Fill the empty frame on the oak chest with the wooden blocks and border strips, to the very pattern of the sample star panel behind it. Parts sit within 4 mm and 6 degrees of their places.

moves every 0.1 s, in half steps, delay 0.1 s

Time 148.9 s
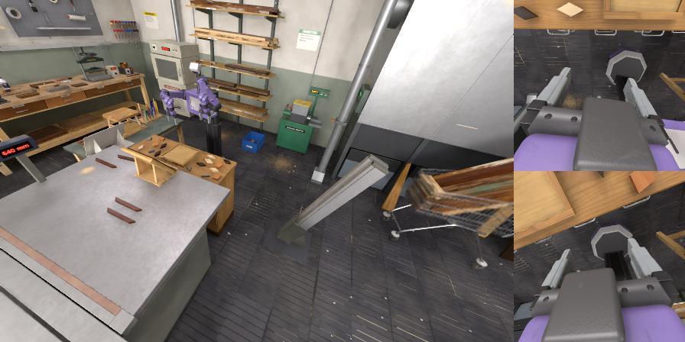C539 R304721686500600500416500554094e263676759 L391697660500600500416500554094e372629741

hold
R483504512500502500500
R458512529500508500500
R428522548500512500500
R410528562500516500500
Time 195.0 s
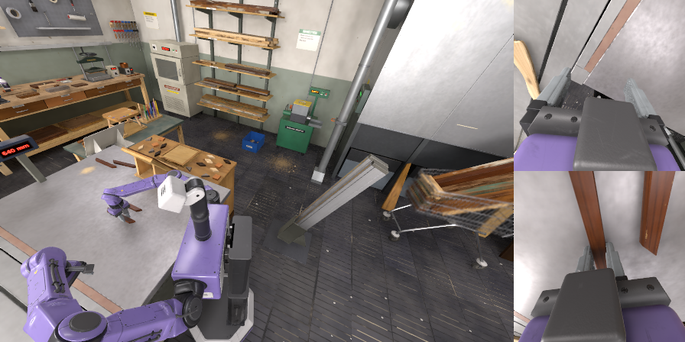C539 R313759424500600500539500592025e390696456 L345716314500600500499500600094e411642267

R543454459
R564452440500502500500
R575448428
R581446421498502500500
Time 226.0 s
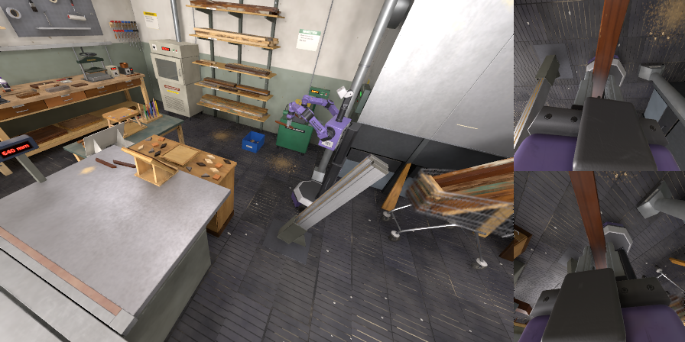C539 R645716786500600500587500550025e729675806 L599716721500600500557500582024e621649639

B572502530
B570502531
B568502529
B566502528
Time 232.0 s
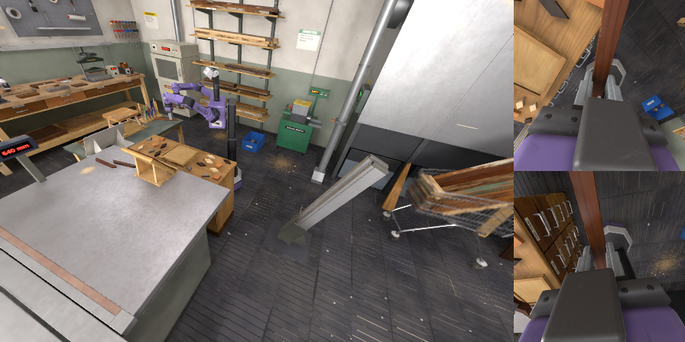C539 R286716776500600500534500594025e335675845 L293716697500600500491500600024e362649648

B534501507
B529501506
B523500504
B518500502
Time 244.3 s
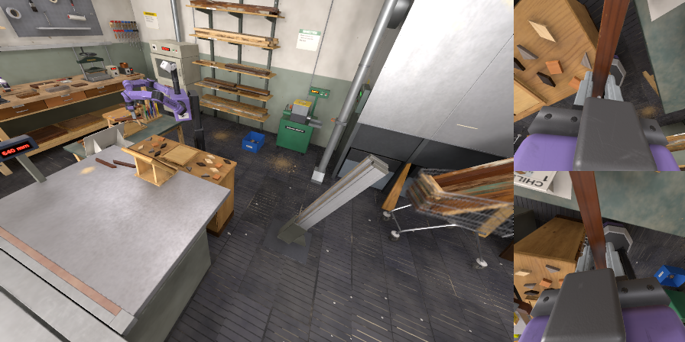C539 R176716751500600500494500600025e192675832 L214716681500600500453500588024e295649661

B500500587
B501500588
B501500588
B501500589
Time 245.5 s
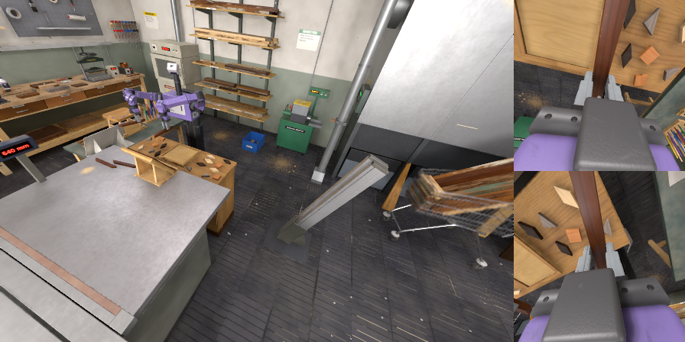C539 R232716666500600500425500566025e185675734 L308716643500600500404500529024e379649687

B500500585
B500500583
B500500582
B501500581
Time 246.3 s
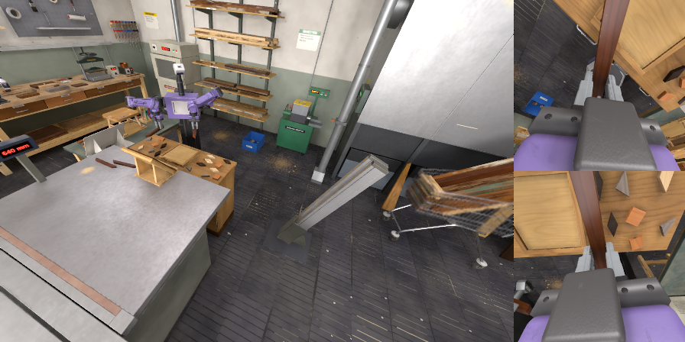C539 R292716643500600500403500523025e218675682 L369716659500600500402500480024e411649731

B501500568
L498500500 B501500565
B500500562
B500500559
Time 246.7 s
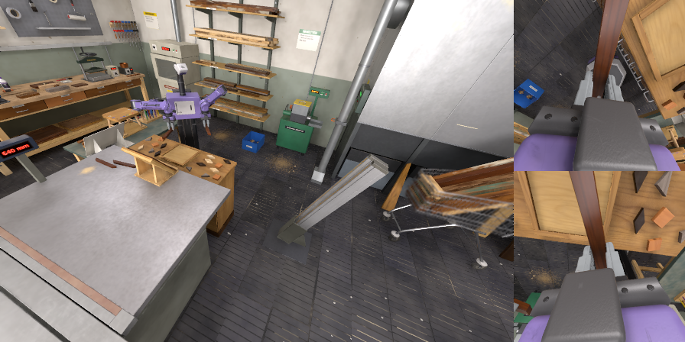C539 R319716643500600500400500503025e239675666 L392716675500600500408500461024e418649754

B500500556
R498498501 B500500552
B500500549
B501500545
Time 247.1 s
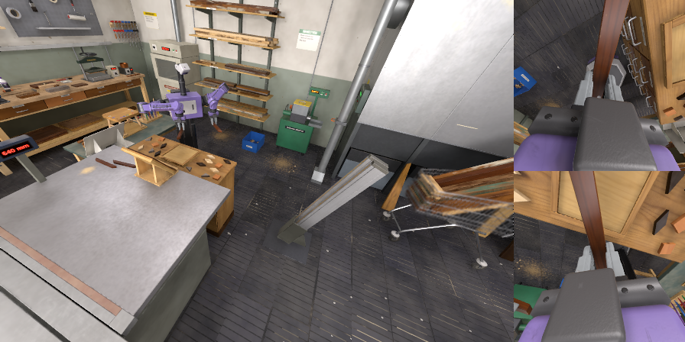C539 R340716647500600500401500486025e258675656 L407716691500600500416500446024e420649773

R498500500 B501500541
B500500537
L498498500 B500500534
B500500530
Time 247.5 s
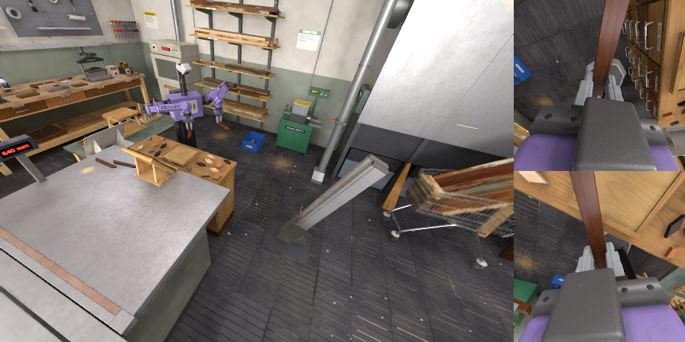C539 R356716652500600500403500474025e273675651 L417716704500600500423500436024e419649787

B500500526
L499500498 B500500521
R498500500 B500500517
L499500498 B500500513
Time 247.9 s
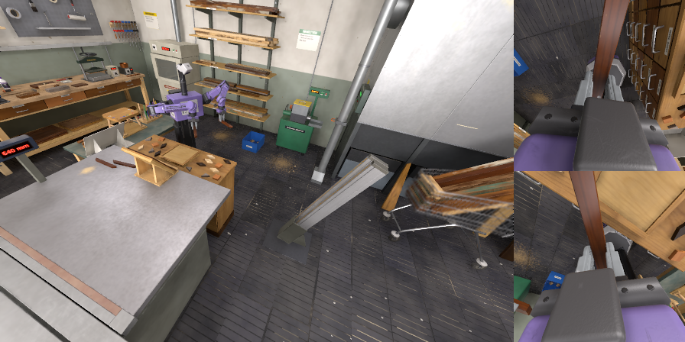C539 R365716657500600500406500466025e283675649 L422716713500600500429500430024e418649796

B500500509
R498498500
hold
hold
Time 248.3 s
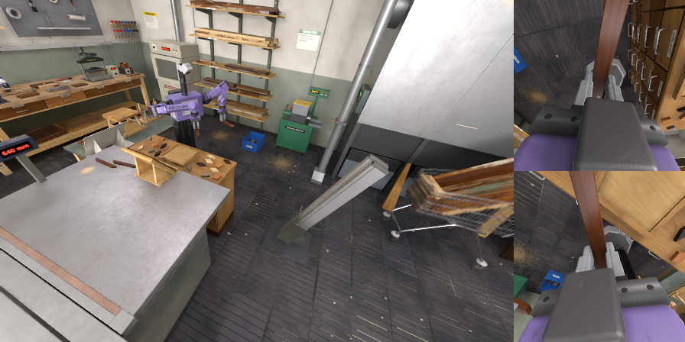C539 R369716659500600500407500464025e286675648 L423716716500600500431500428024e417649799

hold
hold
hold
R491506494500522500500
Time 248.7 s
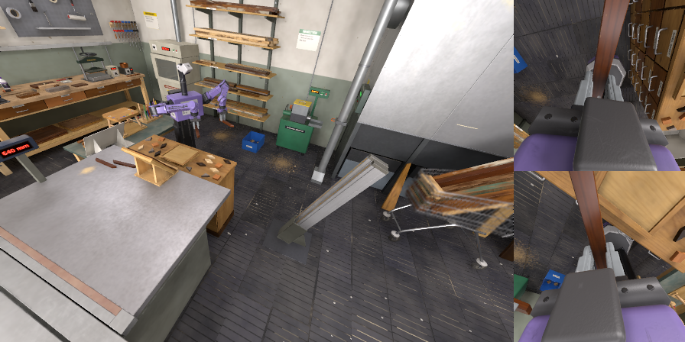C539 R368716658500600500407500464025e286675648 L423716716500600500431500428024e417649798

R483512486500546500500
R475518477500568500500
R470522472500578500500
R468524471500582500500
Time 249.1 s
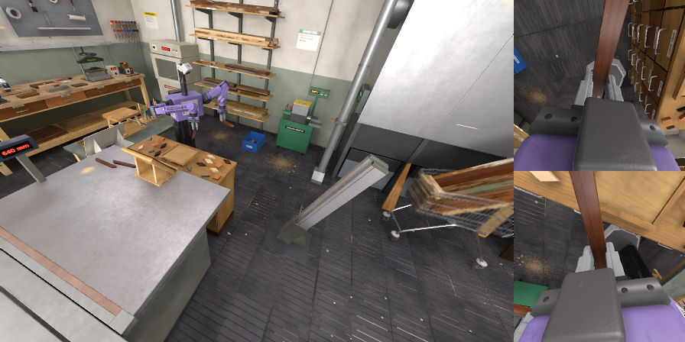C539 R366718656500600500401500490025e284677648 L423716716500600500431500428024e417649798

R468524470500584500500
R468522471500586500500
R470522472500586500500e468528494
R470522470498586500500e470530495
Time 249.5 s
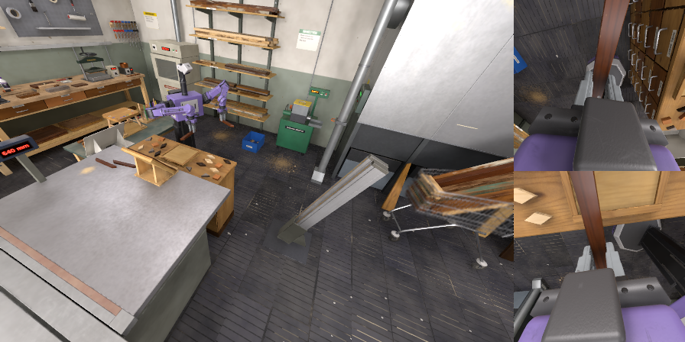C539 R360722651500600500408500539025e278680646 L423716716500600500431500428024e417649798

R468524470498584501500
R468524470498584501500
R468524471500586500500
R468524471500586500500
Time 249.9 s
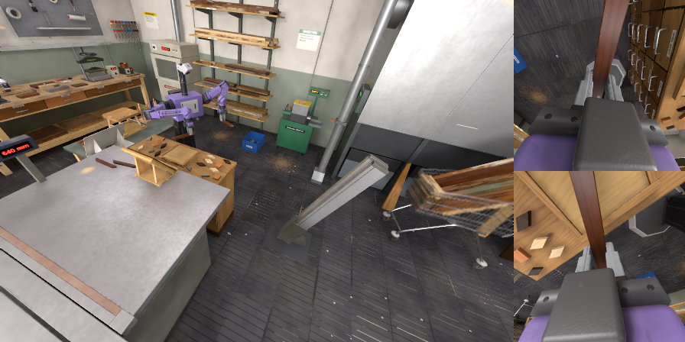C539 R355726645500600500438500578025e273685646 L423716716500600500431500428024e417649798

R468522471500586500500
R468524471500586500500
R470522472500586500500
R470524470500584500500
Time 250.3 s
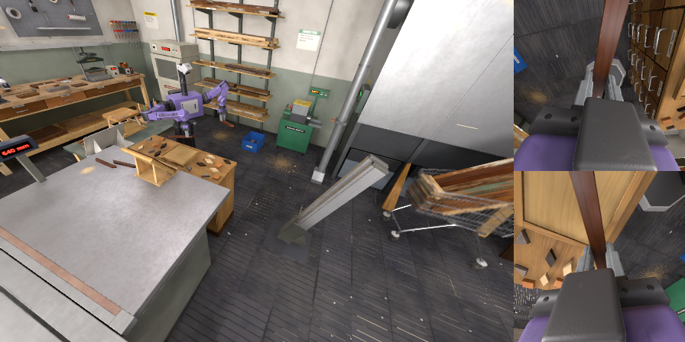C539 R350730641500600500484500599025e268688646 L423716716500600500431500428024e417649798

R468522470500584502500e475524502
R468524470500586502500
R468524471500586500500
R468524471498586500500
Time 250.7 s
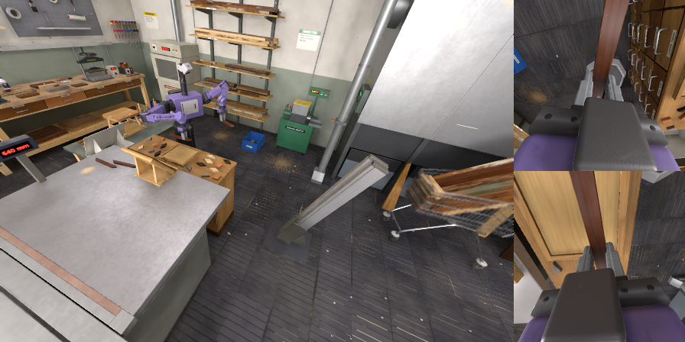C539 R345734635500600500534500594025e263692646 L423716716500600500431500428024e417649798

R468522471498586500500
R468522471500586502500
R470524472500586500500
R470524470500584500500
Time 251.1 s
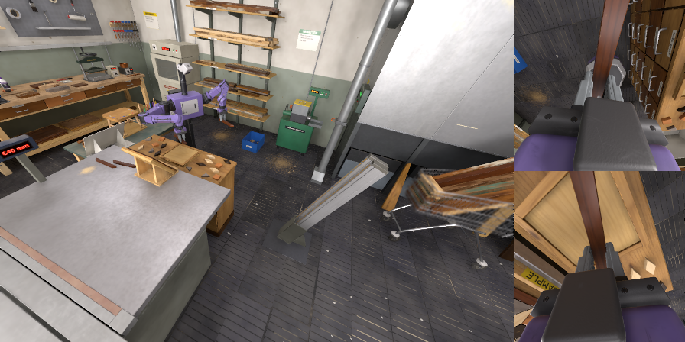C539 R339738630500600500575500566025e258695647 L423716716500600500431500428024e417649798

R468524470500584500500
R468522471500586500500
R468522471500586500500e480516507
R470522472500586500500
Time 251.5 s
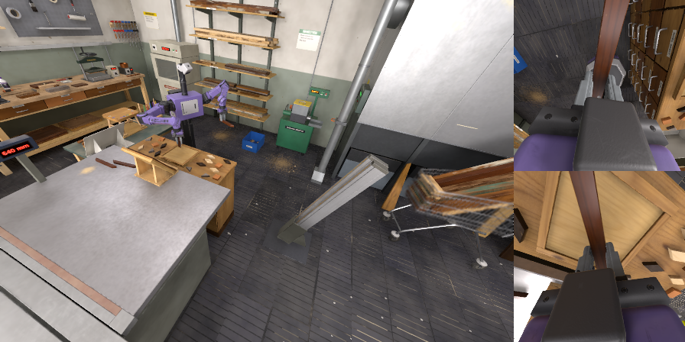C539 R334742625500600500598500521025e254697648 L423716716500600500431500428024e417649798

R468522470500586500500
R468524470500586500500
R468524471500586502500
R468524471500584500500
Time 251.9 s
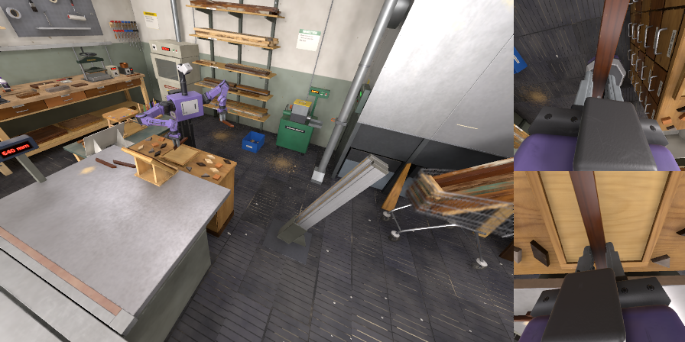C539 R329747620500600500596500471025e251699649 L423716716500600500431500428024e417649798

R470522472500584500500
R468522470500586500500
R468524471500586500500
R468524471500586500500
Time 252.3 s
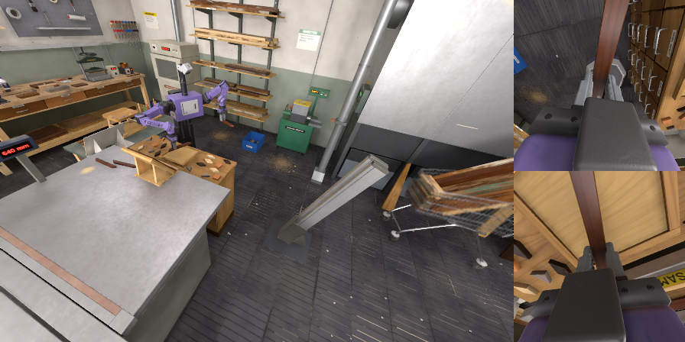C539 R324751615500600500570500428025e248700650 L423716716500600500431500428024e417649798

R470524472500584500500
R470522472500586500500e490510506
R470522472500584500500e490512506
R470522472500584500500
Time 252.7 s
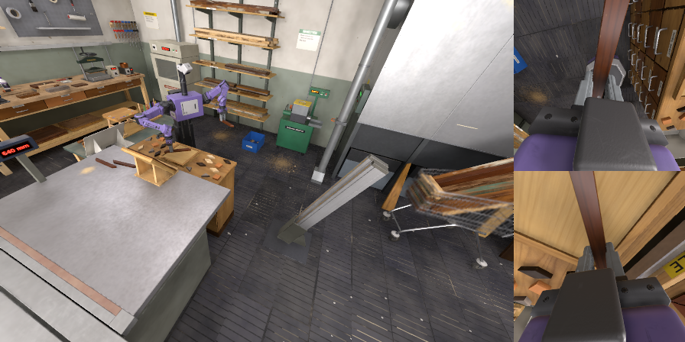C539 R318755610500600500526500403025e246701651 L423716716500600500431500428024e417649798

R470522472500580500500
R473518475500570500500
R478516480498560500500
R483512486498546500500
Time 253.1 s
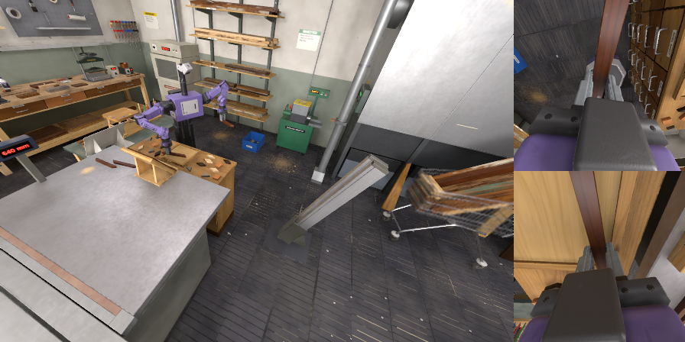C539 R314758605500600500481500402025e244702652 L423716716500600500431500428024e417649798

R488508489498534500500
R491504494500520500500
hold
R498500500
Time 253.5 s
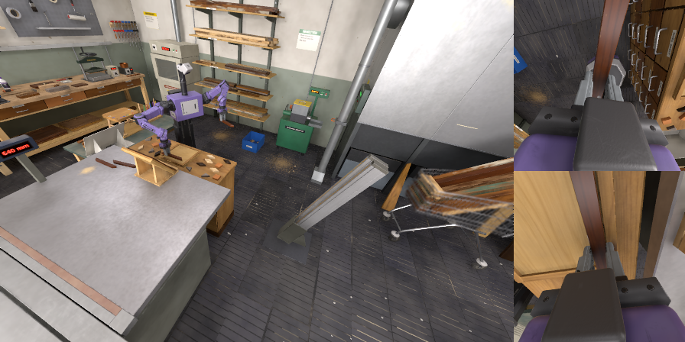C539 R312760604500600500463500407025e243702653 L423716716500600500431500428024e417649798

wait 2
R502506500
R502514500500502500500
R502520500
R500522500
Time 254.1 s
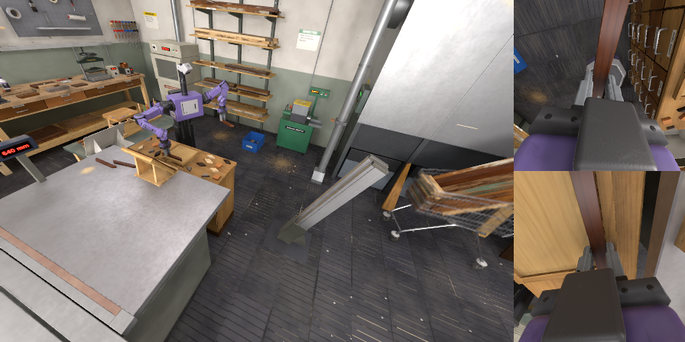C539 R312761604500600500462500408025e244702653 L423716716500600500431500428024e417649798

R500522500
R500522502
R500520502
R500518502
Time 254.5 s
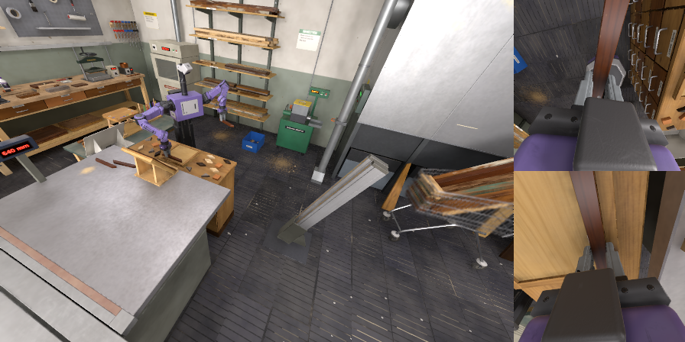C539 R312765603500600500461500408025e244703653 L423716716500600500431500428024e417649798

R500514500
R500510500
hold
hold
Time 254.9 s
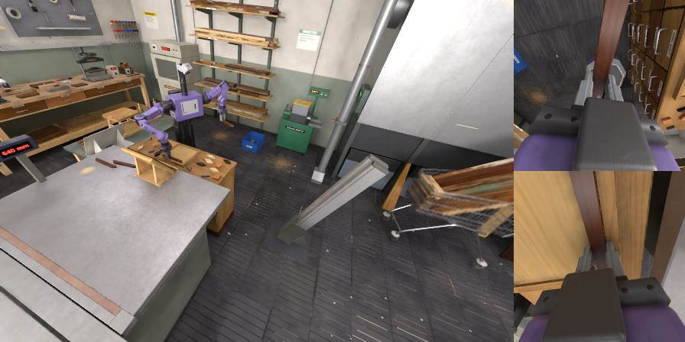C539 R312768603500600500461500408025e244704653 L423716716500600500431500428024e417649798

hold
R500502500500500500510
R500502500500500500506
hold
hold
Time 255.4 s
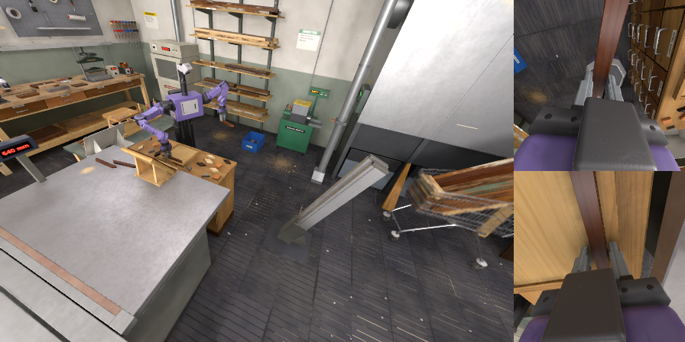C539 R312768604500600500461500408031e244704653 L423716716500600500431500428024e417649798

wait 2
R500486500
R496472499500496500500
R479452493501484504500
R459440484504466509500
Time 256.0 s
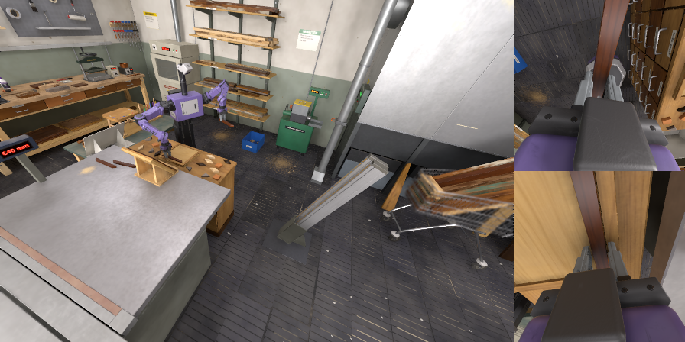C539 R312766603500600500462500408031e244703653 L423716716500600500431500428024e417649798

R434432474504448516500
R420432466504436517519
R407436461502428519500
R401446457501426521500
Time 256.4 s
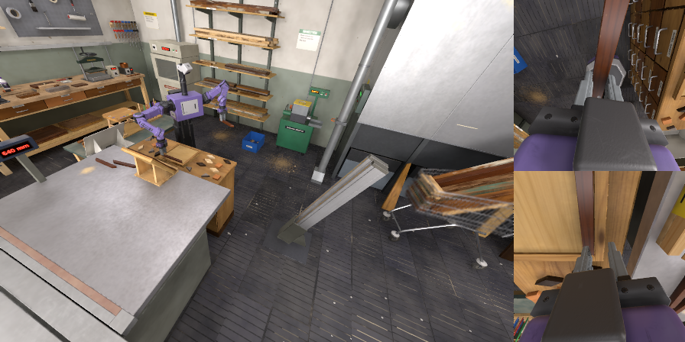C539 R302756600493600501486500401032e242700653 L423716716500600500431500428024e417649798

R394462455499424522500
R391476450495426521500
R389490450493426521500
R389498448491424520500
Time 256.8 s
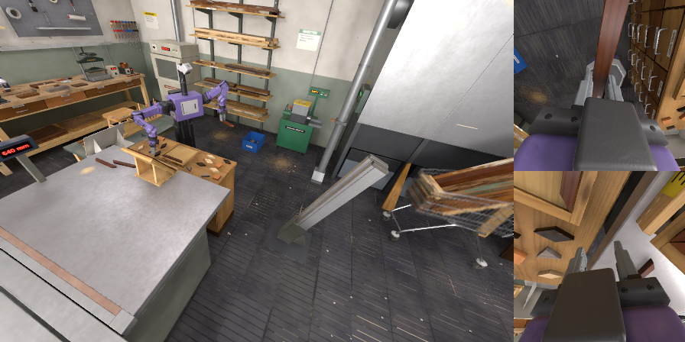C539 R285748592482598494530500405050e237696656 L423716716500600500431500428024e417649798

R390502446489424520500
R392502445486424517500
R394502445484426515500
R396502446482426514500e449478549
